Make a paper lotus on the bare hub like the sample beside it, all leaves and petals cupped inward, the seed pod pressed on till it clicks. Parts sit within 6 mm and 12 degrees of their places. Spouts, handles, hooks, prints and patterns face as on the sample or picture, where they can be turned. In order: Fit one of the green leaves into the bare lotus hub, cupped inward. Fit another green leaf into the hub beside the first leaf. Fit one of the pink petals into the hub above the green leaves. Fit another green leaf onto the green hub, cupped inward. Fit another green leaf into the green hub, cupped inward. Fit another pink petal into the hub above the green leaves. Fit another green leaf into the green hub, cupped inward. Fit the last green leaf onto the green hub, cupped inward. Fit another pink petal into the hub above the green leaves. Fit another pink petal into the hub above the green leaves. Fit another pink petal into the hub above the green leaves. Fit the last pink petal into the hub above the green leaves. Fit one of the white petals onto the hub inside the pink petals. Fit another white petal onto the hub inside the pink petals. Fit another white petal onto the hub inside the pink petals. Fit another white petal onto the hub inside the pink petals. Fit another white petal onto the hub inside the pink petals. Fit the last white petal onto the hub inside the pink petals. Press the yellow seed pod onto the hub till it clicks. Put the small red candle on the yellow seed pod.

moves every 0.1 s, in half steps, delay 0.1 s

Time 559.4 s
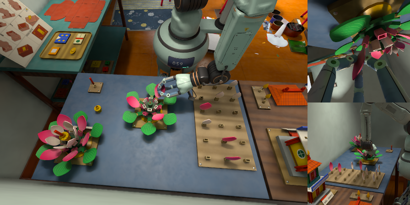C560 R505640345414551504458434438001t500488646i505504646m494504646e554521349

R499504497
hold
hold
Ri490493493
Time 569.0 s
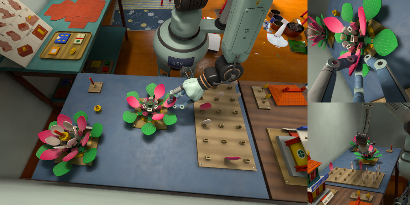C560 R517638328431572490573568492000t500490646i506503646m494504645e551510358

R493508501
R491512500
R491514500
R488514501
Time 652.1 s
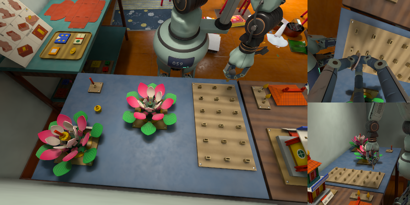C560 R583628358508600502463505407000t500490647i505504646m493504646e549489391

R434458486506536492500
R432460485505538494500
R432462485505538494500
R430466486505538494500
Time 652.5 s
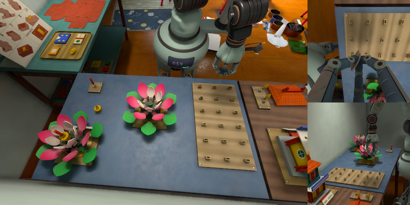C560 R569618355515599503439512422000t500490647i505504646m493504646e540485401

R430470486505536494500
R428472485505536494500
R424474484505538494500
R424478484505538494500
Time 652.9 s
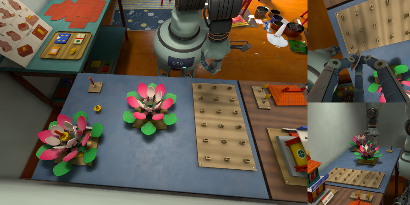C560 R553611352522598501421519442000t500490647i505504646m493504646e537484407

R424480484504538495500
R423484486504538495500
R421488485505538494500
R421494485505536494500
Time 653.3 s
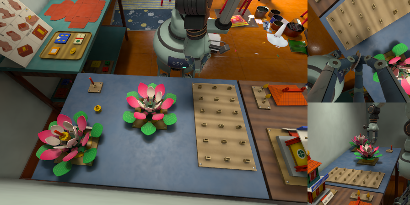C560 R537607348527596497409525468000t500490647i505504646m493504646e536484407

R421498485505536494500
R423504486505536494500
R421508485503538493500
R425512486503538493500
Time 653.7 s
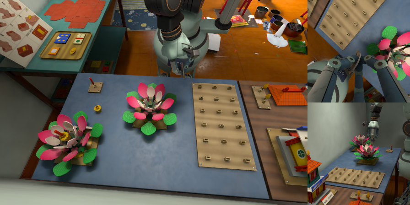C560 R518607344533594492406533498000t500490647i505504646m493504646e531485400

R423516486505538494500
R423522486505538494500
R425528486505538494500
R431534487505538494500
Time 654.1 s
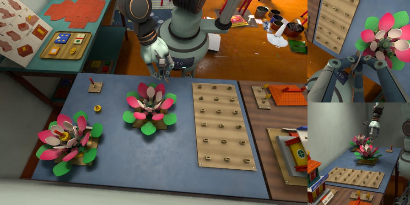C560 R502612341535593485411538526000t500490647i505504646m493504646e521489392

R433540488505536494500
R436544487503534493500
R439546488502532495500
R451546491502522496500
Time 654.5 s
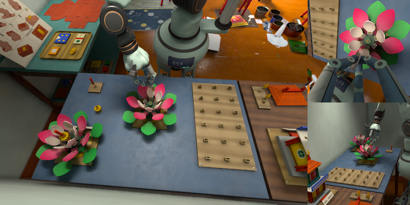C560 R488621338536591479423541549000t500490647i505504646m493504646e509496384

R464542493501512498500
R478532495
R491524496
R499512497
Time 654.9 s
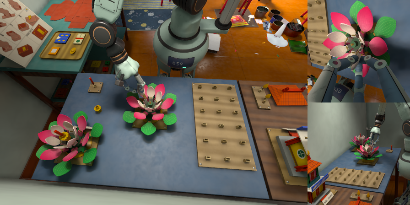C560 R483628337536591478427542553000t500490647i505504646m493504646e502501380

hold
R500500500
hold
hold
R501502498500496504500
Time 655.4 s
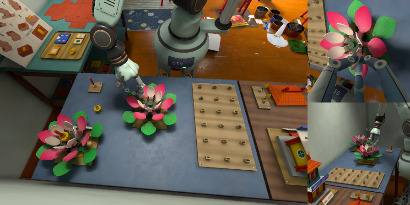C560 R483629337535591478426542553000t500490647i505504646m493504646e502501380

R501504498499492508500
R502506496499494508500
R503508499499496506500
R503510499
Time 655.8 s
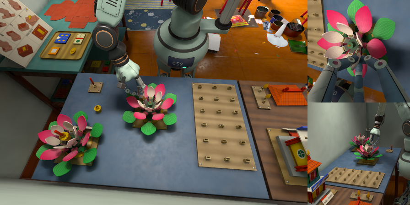C560 R483630336532592478422538550000t500490647i505504646m493504646e503501379

R503512499
R503514497
R503516497
R503516497
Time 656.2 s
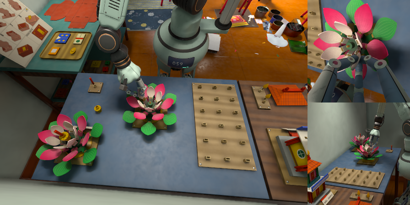C560 R483633336531593479422538549000t500490647i505504646m493504646e502502378

R503516497
R503510499
hold
hold
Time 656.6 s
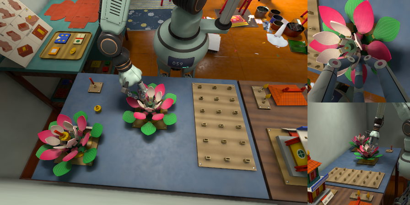C560 R484635336531593479422538549000t500490647i505504646m494504646e501503377

Rt500505498i495496497m505497497
R497502501t500501500i499500500m501500500
R495502502t500498500i502501500m498501500
R494502504t500496500i504502500m496502500
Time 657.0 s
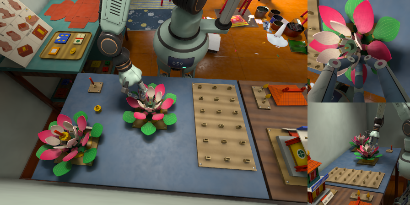C560 R484635336531593479422538549002t500489647i506505647m493505646e501503377

R494492504t500490499i510505500m491505500
R497480503t500480499i517509500m484509500
R496466505t500485499i515508500
R493456506t500492500
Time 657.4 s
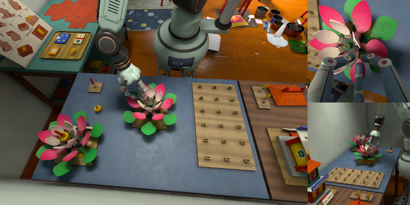C560 R483633337531593479422538549029t500475647i518511647m482511646e502501379

R489456504t500499500
R485464504
R471480502
R455496498502502501500
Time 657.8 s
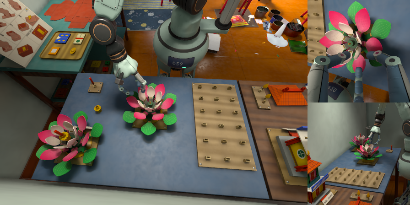C560 R478624338531593478422538549041t500471646i524515647m476514646e504498383

R441510495506510505500
R430516495509518509500
R421524495512522512500
R413534494515524515500
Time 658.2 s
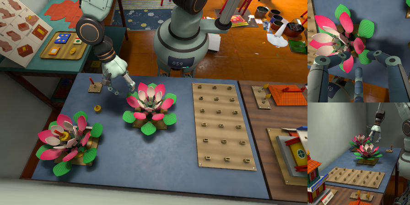C560 R463627337524595482426530560041t500471646i524515647m476514646e497503380

R414546492515526515500
R416556491514528517500
R418562492517526516500
R421558491517524516500
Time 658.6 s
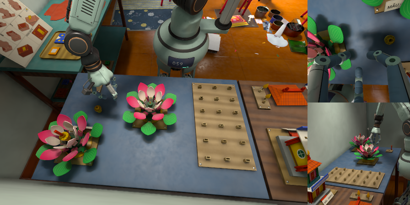C560 R447637336512599489435517575041t500471646i524515647m476514646e488513374

R427550492516524514500
R435542493512520512500
R448534494509514509500
R460530496506508507500
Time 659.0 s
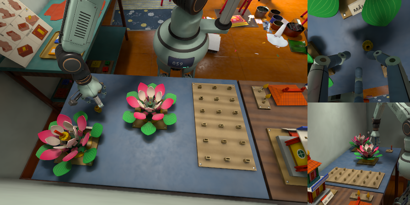C560 R430648334502600499448502585041t500471646i524515647m476514646e481525369

R477528497503504503500
R492522499
R498512499
R502504501499500502500
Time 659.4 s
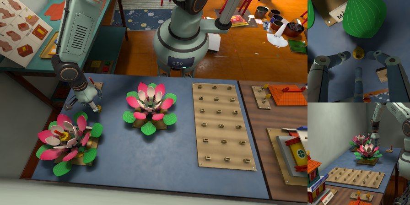C560 R427653334501600500449500586041t500471646i524515647m476514646e478529368

R502500501
hold
Rt500505500i496497500m503498500
R500504500
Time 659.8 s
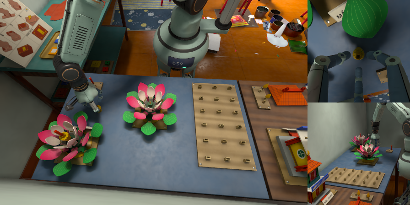C560 R427653334500600500450500586041t500471646i524515647m476514646e478529368

R500508500t500505500i496497500m503498500
R501512498t500505500i496497500m504498500
R501512498t500505500i496498500m504498500
R500512500t500505500i496498500m504498500
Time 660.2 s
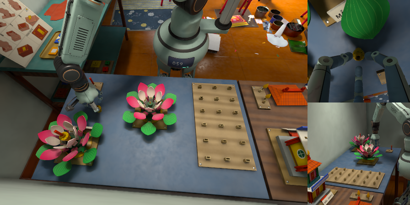C560 R427655334501600500449500586029t500478646i519511647m480512646e478530367

R500510500t500505500i496498500m504498500
R500508500t500505500i496498500m504498500
R500506500t500505500i496497500m504498500
R500504500t500505500i495497500m504498500
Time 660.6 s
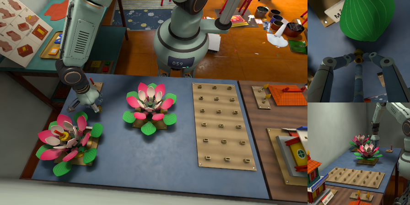C560 R427657334501600500449500586018t500484646i515509647m484509646e477531367

R500502500t500505500i495497500m504497500
R500502500t500501500i498499499m500499500
Rt500508495i489494493m510494494
Rt500515491i480488486m520489487
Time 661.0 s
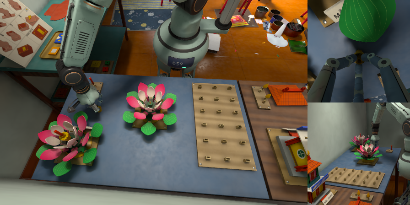C560 R427657334500600500450500586014t500487647i513507647m486508647e477531367

R500500500t500521487i474485481m526486481
R500490500t500519489m525486483
R502478501
R509464500m524487484
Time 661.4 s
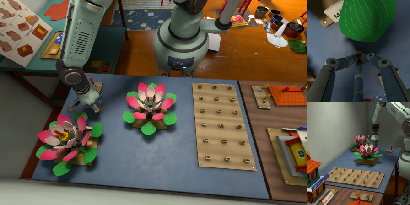C560 R428655334500600500449500586010t500489645i512507646m488506645e478530367

R519452497
R534440498
R550434496
R563430495
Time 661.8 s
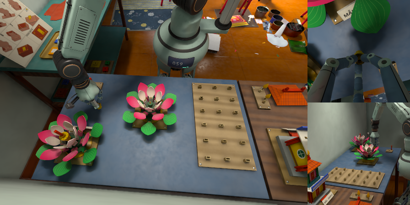C560 R433645333500600500450500586010t500489645i512507646m488506645e485519370

R572426495m524489484
R579426496
R581432495
R584436494501502498500
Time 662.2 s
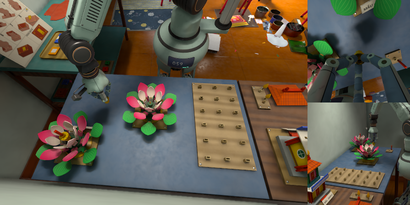C560 R451627332500600500449500586010t500489645i512507646m488507645e499506374

R588440493501504498500
R593448493501506498500
R597458493501506498500
R602472493501506498500
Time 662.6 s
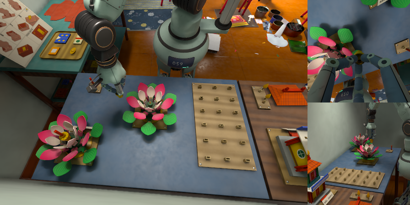C560 R468617331500600500452500588010t500489645i512507646m488507645e514496381

R599488494501506498500
R587510493501506498500
R570528494
R548542495501502498500
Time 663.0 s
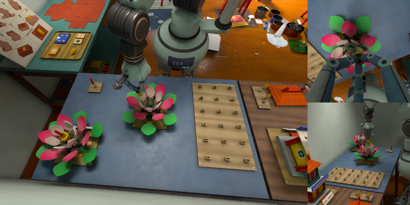C560 R488616330500600501456499590010t500489645i512507646m488507645e522493382

R528544497i475485481m524490484
R513538499498502499500
R504526500
R500514500
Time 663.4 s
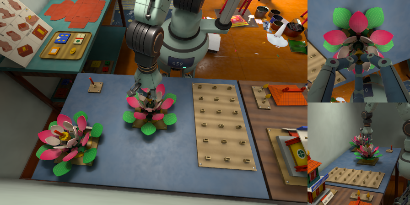C560 R494624329500600500457500590010t500489645i513504646m489509645e521496378

R500504500i473492483m521483484
Ri473499485m518478484
Rt500509494i483499491m509485491
Rt500511494i481498490m507488493
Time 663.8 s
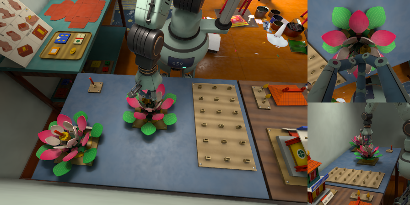C560 R494625329500600500457500590000t500496642i508495641m502507639e521496378

Rt500496505i500509506m490498508
Rt500497504
Rt500500503i497508504m493497506
Rt500498501i500506501m493500502
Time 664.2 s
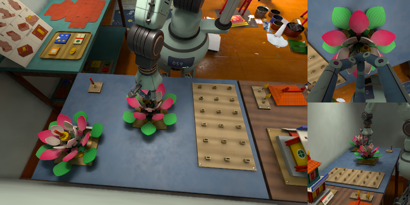C560 R494625329500600500457500590002t500492647i511502647m495506646e521496378

R500502500505490502500t500494499i502504499m494502500
R499506502508478506500t500494499i503503499
R499508502510472507500i502502500
R502506501512472508500
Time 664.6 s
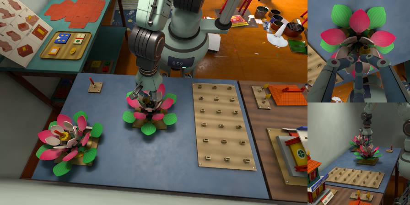C560 R494626330498600504448495585010t500487646i511506646m489507646e521497376

R502506501512470508500t500499500
R501506503510470507500
R501508503510472507500
R501508503512472508500
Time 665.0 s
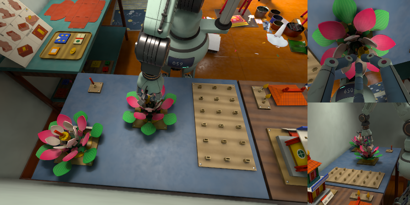C560 R494627330491599511431486571012t500486646i512507647m488507646e522498373

R502506501512470508500
R502506501512470508500
R501506503509472509500
R501508503509472509500
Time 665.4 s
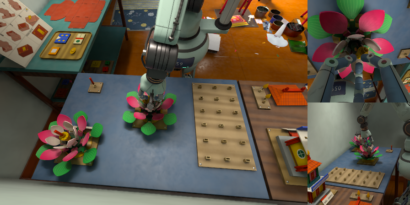C560 R494629331481597517417475551012t500486646i512507647m488507646e524500371

R503508503512472508500
R503508503512470508500
R501506503510472507500
R501506503510472507500
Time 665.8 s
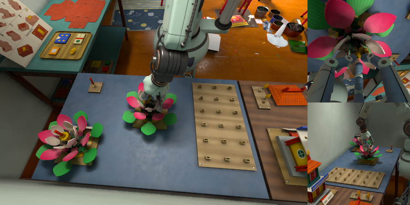C560 R494630332473594519411468532012t500486646i512507647m488507646e526501368

R501504503508480506500
hold
hold
hold
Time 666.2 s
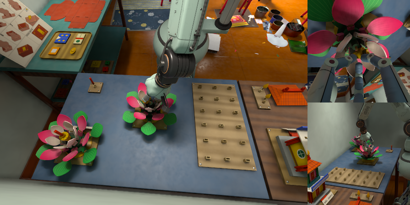C560 R494631332468593520409464520012t500486646i512507647m488507646e527501367

Ri502502500
hold
Ri503502500
hold
Ri503501499
hold
Ri503501499
Ri503502499
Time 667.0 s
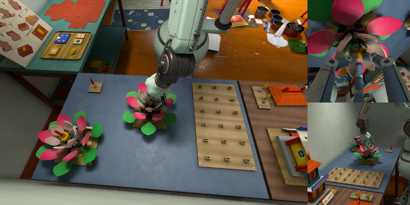C560 R494631332468593520409464520016t500486646i517509646m488507646e527501367

Ri503502500
Ri504502500
Ri504502501
Ri504502501
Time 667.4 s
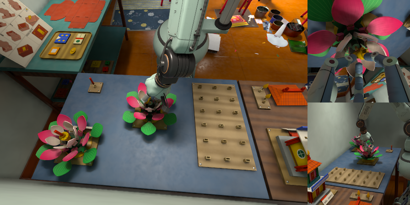C560 R494631332468593520409464520018t500486646i520511645m488507646e527501367

Ri504503501
Ri504502500
Ri504502500
Ri504502500
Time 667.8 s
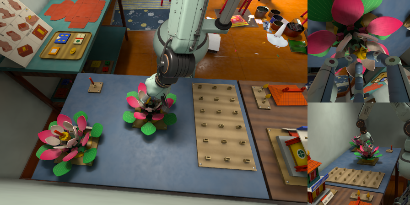C560 R494631332468593520409464520023t500486646i526515646m488507646e527501367

Ri504503500
Ri504503500
Ri504502500
hold
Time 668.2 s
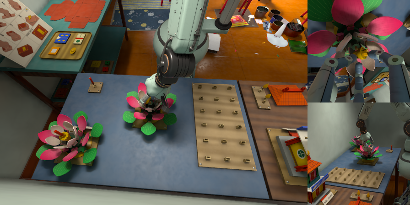C560 R494631332468593520409464520026t500486646i530517646m488507646e527501367

hold
hold
R498506504499500497500
R497512507498498495500
R496514505
